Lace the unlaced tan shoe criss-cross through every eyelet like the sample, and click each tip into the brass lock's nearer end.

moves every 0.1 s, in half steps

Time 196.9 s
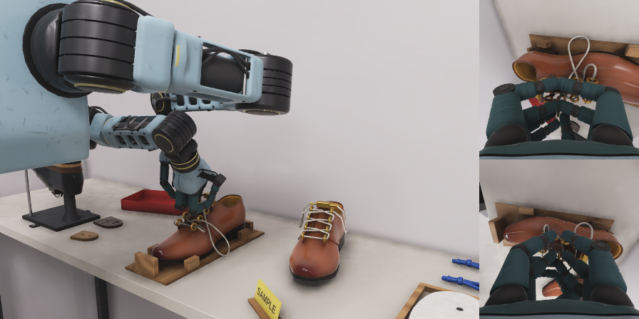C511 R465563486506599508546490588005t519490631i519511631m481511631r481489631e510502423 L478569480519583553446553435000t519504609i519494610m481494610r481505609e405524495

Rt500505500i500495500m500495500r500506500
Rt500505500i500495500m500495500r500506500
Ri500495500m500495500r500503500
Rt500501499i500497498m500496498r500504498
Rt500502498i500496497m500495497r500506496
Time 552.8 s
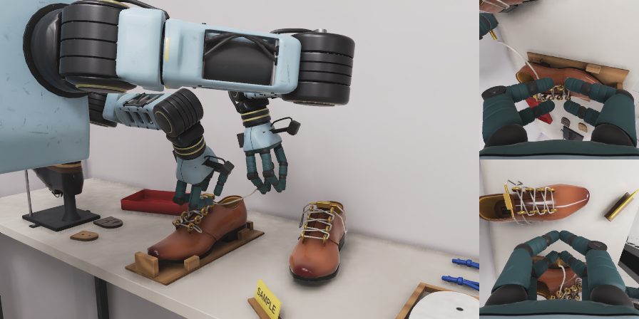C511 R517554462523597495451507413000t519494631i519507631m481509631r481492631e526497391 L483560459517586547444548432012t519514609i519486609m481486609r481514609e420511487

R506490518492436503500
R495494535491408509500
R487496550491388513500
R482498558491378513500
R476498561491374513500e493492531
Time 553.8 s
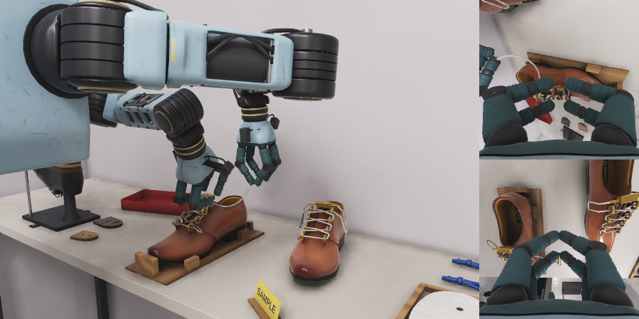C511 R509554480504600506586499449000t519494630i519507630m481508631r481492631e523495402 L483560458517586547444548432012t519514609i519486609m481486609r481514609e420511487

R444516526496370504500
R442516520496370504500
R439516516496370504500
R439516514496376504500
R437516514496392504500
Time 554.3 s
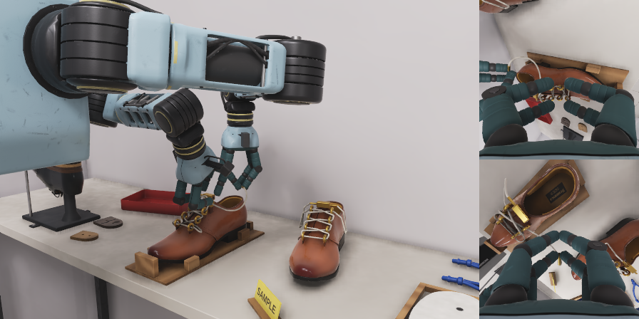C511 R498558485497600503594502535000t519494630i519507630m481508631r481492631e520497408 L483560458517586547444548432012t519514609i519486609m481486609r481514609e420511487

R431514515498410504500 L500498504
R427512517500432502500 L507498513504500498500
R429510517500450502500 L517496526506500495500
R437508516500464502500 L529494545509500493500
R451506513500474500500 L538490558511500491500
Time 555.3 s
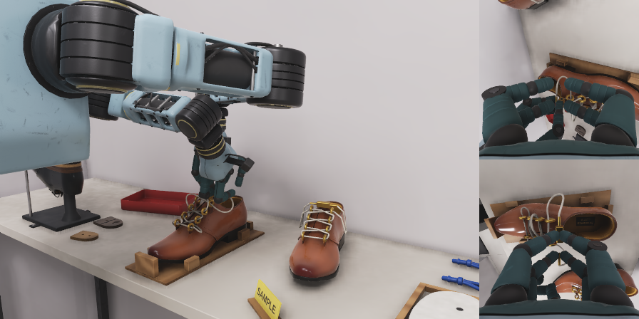C511 R482561489494600501568504573000t519494630i519507630m481508631r481492631e514499418 L494560475524579556449559438012t519514609i519486609m481486609r481514609e419508489

L506516523
hold
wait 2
Ri500496498
hold
hold
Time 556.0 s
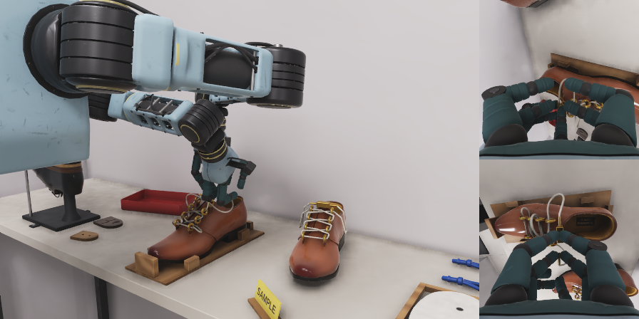C511 R482560489494600501568504573000t519494630i519507630m481508631r481492631e514499418 L495562478525579556449560438012t519514609i519486609m481486609r481514609e419508490

R498496498507500507500i500496499 L496504502507500507500
R500492496514500517500 L496508504514500515500
R502490496518500522500 L497512506518500520500
R503490494521500524500 L497512506520500522500
R504488496523500524500 L497512506521500524500
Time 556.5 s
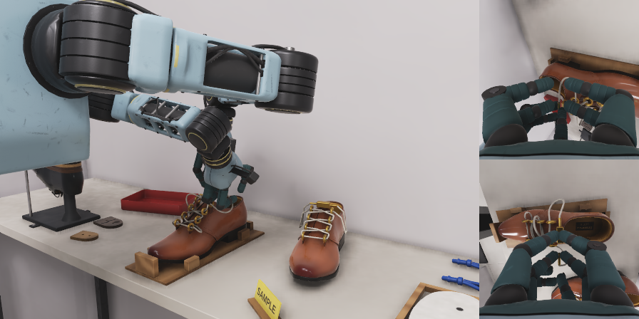C511 R483559488483598510568504574000t519494630i519507631m481508631r481492631e517500412 L495564479516575564443560444012t519514609i519486609m481486609r481514609e422508485

R502488496520500522500 L495512509521500524500
R500492498516500516500 L495510509516500516500
L495508509
hold
L496502504
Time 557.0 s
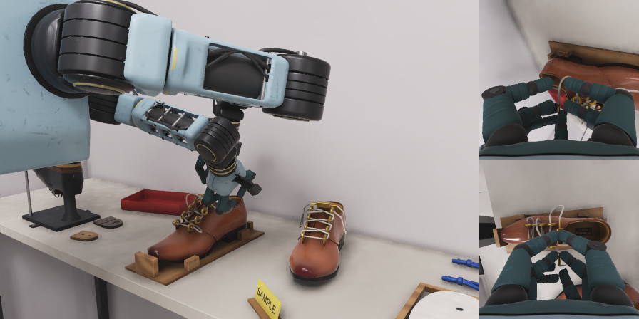C511 R483558488474595519567504574000t519494630i519507631m481508631r481492631e520502406 L494566481509571570437559449012t519514609i519486609m481486609r481514609e425509480

hold
R498498498
Ri500497498
hold
hold
Lt500495500i500505500m500505500r500495500
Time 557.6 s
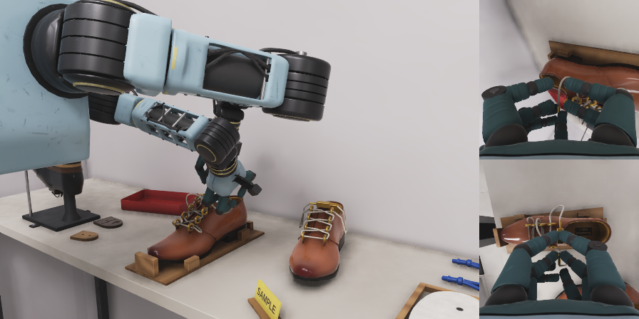C511 R483558488474595519567504574000t519494630i519507630m481508631r481492631e520502405 L494566481510571570437559449012t519514609i519486609m481486609r481514609e425509480

L496498500
Lt500495500i500505500m500505500r500495500
L496498500t500495500i500505500m500505500r500495500
Lt500495500i500505500m500505500r500495500
Li500505500m500505500r500495500
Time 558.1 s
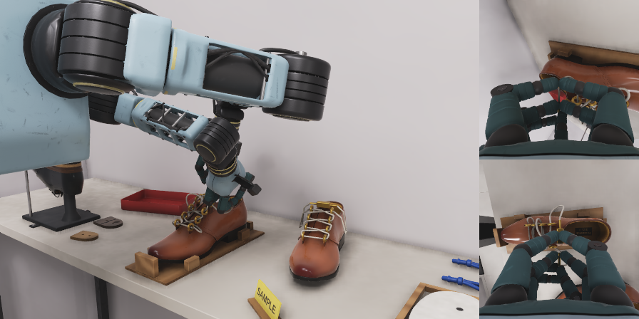C511 R483558488474595519567504574000t519494630i519507630m481508631r481492631e520502405 L494566481510571570437559449000t519506609i519493610m481493609r481507609e424509480

Lt500499499i500502499m500502499r500498499
Lt500496497i500506495m500506495r500494496
Lt500493494i500510491m500510491r500490492
Lt500492494i500512490m500512490r500488491
hold
hold
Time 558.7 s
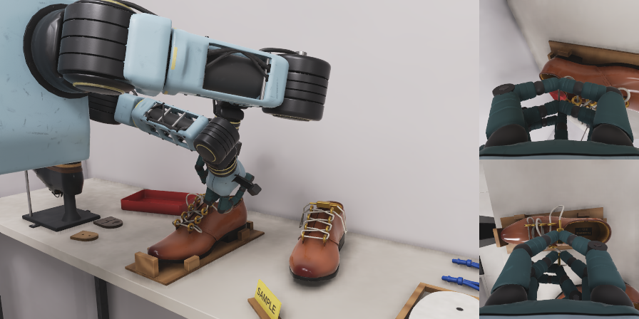C511 R483558488474595519567504574000t519494630i519507630m481508631r481492631e520502405 L494566481510571570437559449000t519505608i519494608m481495608r481505608e424509480

hold
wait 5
L496496498496504496500
L496494498491508493500
L496494496489510491500
L496494496489510491500
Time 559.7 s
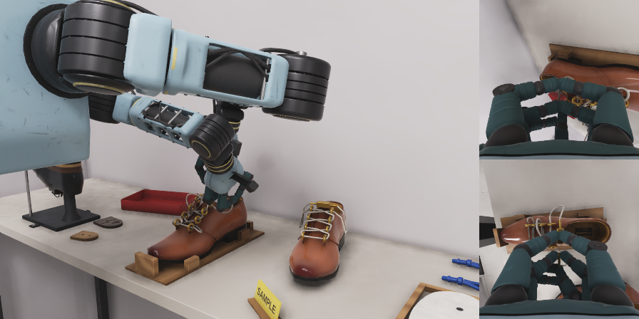C511 R483558488474595519567504574000t519494630i519507630m481508631r481492631e520502405 L494565480515574566437559449000t519505608i519494608m481495608r481505608e423509483

L496494496491508493500
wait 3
Lt500495496i500509493m500509493r500492493
Lt500498498i500504497m500504497r500497497
Lt500500499i500501499m500501499r500500499
Lt500503500i500498499m500498499r500503499
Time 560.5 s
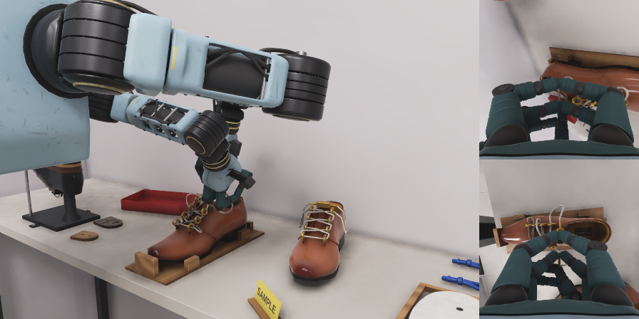C511 R483558488474595519567504574000t519494630i519507630m481508631r481492631e520502405 L494565480518575564437559449000t519506608i519494609m481494609r481507609e421508486

Lt500507500i500493500m500493500r500507500
Lt500510500i500491500m500490500r500509500
Lt500508501i500492501
Lr500504501
Lt500501500i500498500m500498500
hold
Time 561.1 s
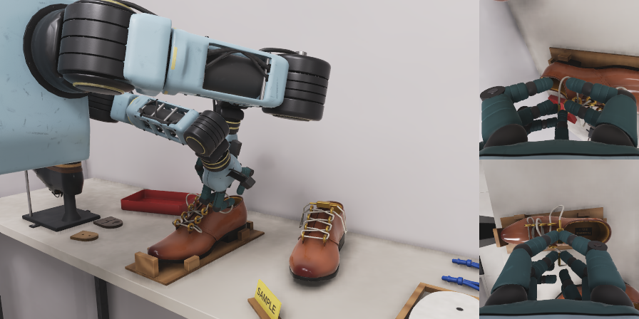C511 R483558488474595519567504574000t519494630i519507630m481508631r481492631e520502405 L494565480518575564437559449015t519516609i519484609m481484609r481516609e421508486

L498500500t500499500i500501500m500501500r500499500
L500506502502498502500
L503512508507494505500
L505518512511490509500t500499500i500501500r500499500
L506522516513488509500
L504522518
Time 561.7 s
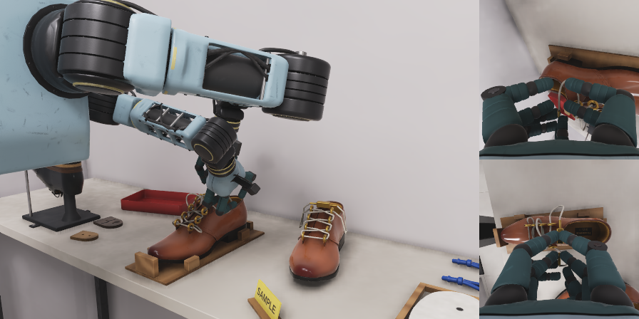C511 R483558488474595519567504574000t519494630i519507630m481508631r481492631e520502405 L495568482512573568437558449012t519514609i519486609m481485609r481514609e424510481

L502520520506496503500
L500516516502498502500
Ri500496499 L499512514
hold
L498502504
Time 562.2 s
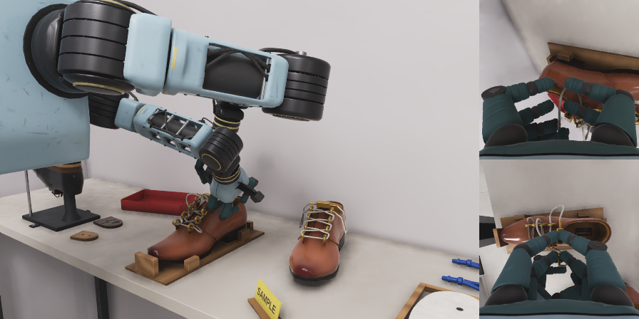C511 R483558488474595519567504574000t519494630i519507630m481508631r481492631e520502405 L496571485509571570437558449012t519514609i519486609m481485609r481514609e424511479

hold
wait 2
Lt500495500i500505500m500505500r500495500
hold
Lt500495500i500505500r500495500
Lt500495500i500505500m500505500r500495500
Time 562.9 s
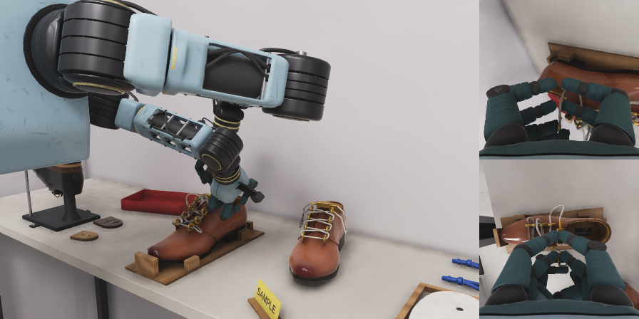C511 R483558488474595519567504574000t519494630i519507631m481508631r481492631e520502405 L496571485509571570437558449003t519510609i519490609m481489609r481510609e424511479

Lt500495500i500505500m500505500r500495500
Li500505500r500495500
Lt500499500i500501500m500501500r500499500
Lt500498499i500503498m500502499r500497498
Lt500498498m500503498
hold
Li500503498
Lt500498499
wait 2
Ri500497498 L496498498
L496498496t500499499
L497496492
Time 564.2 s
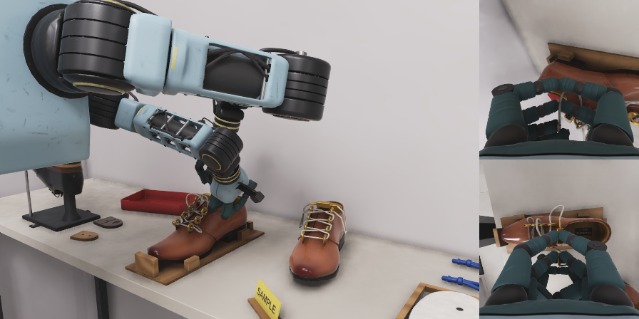C511 R483558488474595519567504574000t519494630i519507630m481508631r481492631e520502405 L496571485509571570437558449000t519506609i519493609m481493609r481506609e424511479

Ri500497499 L499494488i500502498m500502499
L501492486r500498498
L501492486t500497498i500504497m500504497r500496497
L501490488t500495496i500508494m500508494r500492494
L499490490t500493494i500512491m500511491r500489491
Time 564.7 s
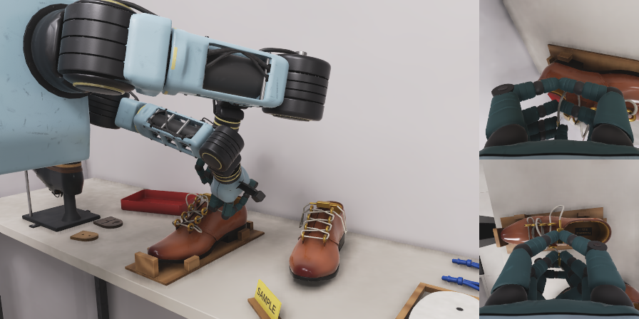C511 R483558488474595519567504574000t519494630i519507630m481508631r481492631e520502405 L496570483509571570437558449000t519505609i519494609m481494608r481505609e425511478

L497490490t500493494r500489491
L497490490e504490498
L497492492t500493495
L497492494
L495494494
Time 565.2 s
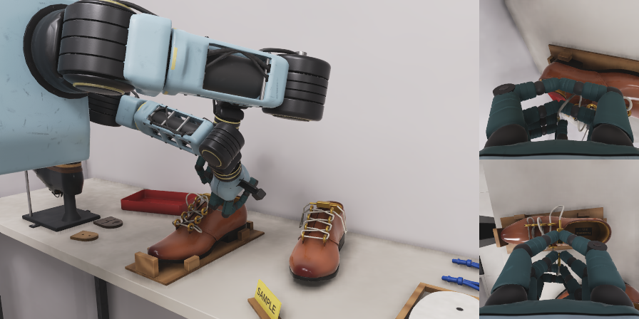C511 R483558488474595519567504574000t519494630i519507630m481508631r481492631e520502405 L496569481509571570437559449000t519505608i519495608m481494608r481505608e426509477

hold
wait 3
L498498500t500495496i500509493m500508493r500491493
Lt500500499i500502497m500502497r500498497
Lt500507500i500494500m500494500r500507500
Lt500509501i500491501m500492501r500510501
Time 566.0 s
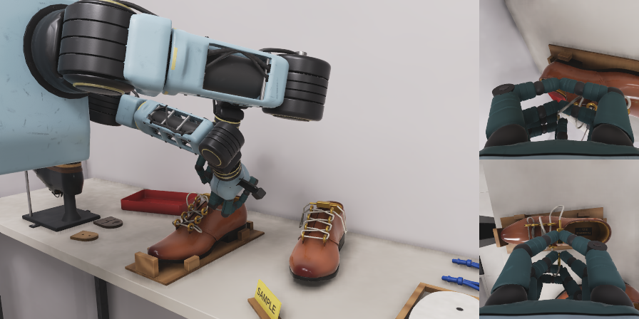C511 R483558488474595519567504574000t519494630i519507630m481508631r481492631e520502405 L496568481509571570437558449000t519507608i519493608m481493608r481506608e426509477

Ri500496498
Lm500495501
Lr500502500
Ri500496499
L496498498
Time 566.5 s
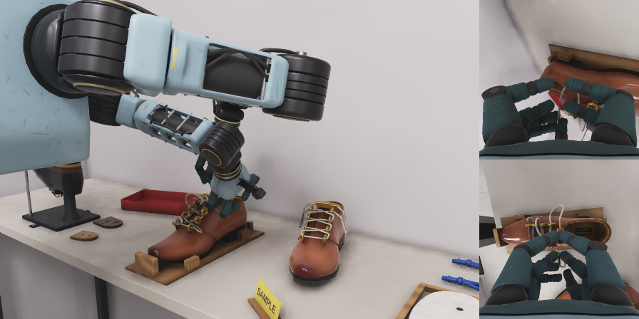C511 R483558488474595519567504574000t519494630i519507630m481508631r481492631e520502405 L496568481509571570437558449012t519514609i519486609m481486609r481514609e426509477

L494500499
L494500497
L492500497
L492496497
L492490497
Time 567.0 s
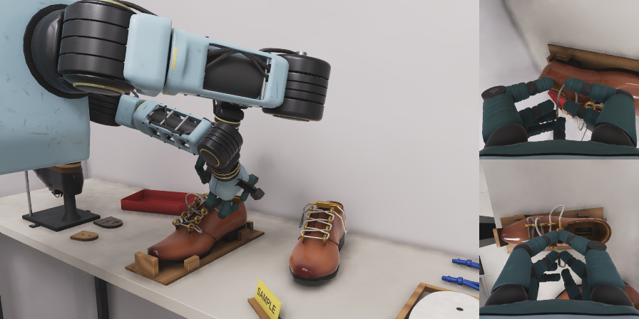C511 R483558488474595519567504574000t519494630i519507631m481508631r481492631e520502405 L496568480509571570437558449012t519514609i519486609m481486609r481514609e425509478

L492486499500502498500
L492484499498504496500
L492486501496504496500
Ri500497498 L492488503
hold
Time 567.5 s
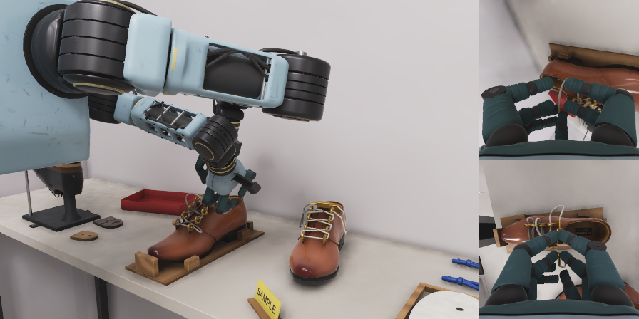C511 R483558488474595519567504574000t519494630i519507630m481508631r481492631e520503405 L495566480512572568437559449012t519514609i519486609m481486609r481514609e424508481

hold
hold
hold
L498504502
L501510506502498502500
L503516510
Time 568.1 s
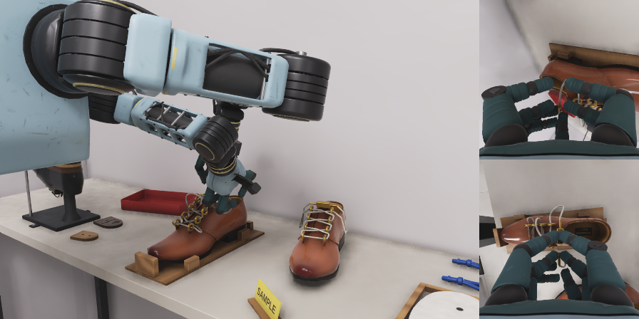C511 R483558488474595519567504574000t519494630i519507630m481508631r481492631e520502405 L495566481511572568437558449012t519514609i519486609m481486609r481514609e424509481

L505520514504496502500
L504522516
L502520516502498502500
L499518512
L497512510
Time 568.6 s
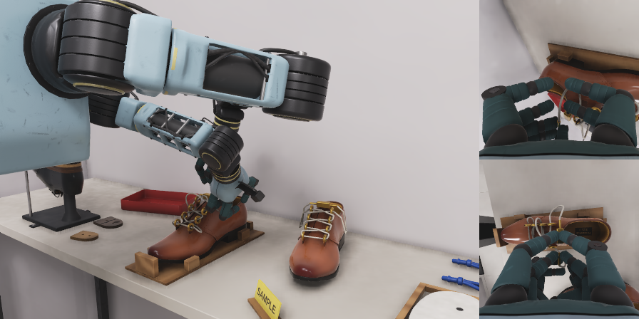C511 R483558488474595519567504574000t519494630i519507630m481508631r481492631e520502405 L496571484509571570437558449012t519514609i519486609m481486609r481514609e425510479

L497508506
hold
hold
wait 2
Lt500495500i500505500m500505500r500495500
hold
